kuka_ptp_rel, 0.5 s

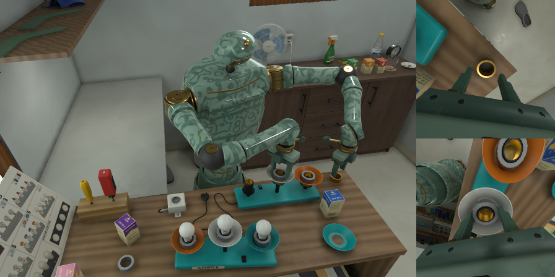R joints 92 7 -83 97 -138 120 122, 429 32 143, 0 -1 -100, 96 28 0, 54. L joints 113 57 -124 103 -109 76 -148, 484 324 58, 0 -2 -100, -18 98 -2, 58. Torso joints 279. Base. Camera 1027 -581 949, -71 35 -61, 47 88 -3

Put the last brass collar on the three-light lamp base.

R: PTP_REL {A1 0.00, A2 0.02, A3 0.01, A4 0.06, A5 -0.01, A6 0.01, A7 0.04}
R: GRIP(47.9)
L: PTP_REL {A1 -4.47, A2 -0.92, A3 -0.03, A4 -1.92, A5 -0.92, A6 -4.07, A7 2.21}
